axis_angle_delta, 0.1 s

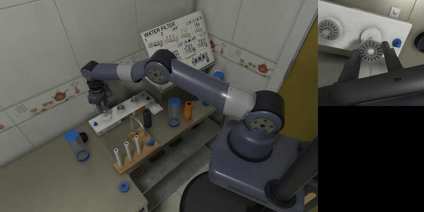R 738 50 894, 0 0 -100, -12 99 0, 40. Base. Camera 141 544 1614, 35 -62 -71, -89 -46 -3

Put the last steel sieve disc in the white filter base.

position: 0.1 -0.1 -0.5; rotation: -0.11 -0.99 0.00 0.2; gripper: 3.1
